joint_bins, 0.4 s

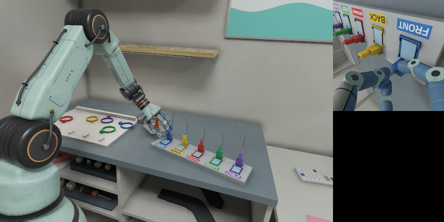R joints 4 27 107 -65 53 -3, 458 -221 68, 2 -74 -68, 67 51 -54, 18, tips 0 -5 145, 22 12 146, -20 7 148. Torso joints 236. Base. Camera -365 -470 487, 89 28 -35, 31 -95 4

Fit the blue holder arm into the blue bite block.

128 128 128 128 128 128 32 128 120 132 128 128 128 137 131 124 128 128 128 128
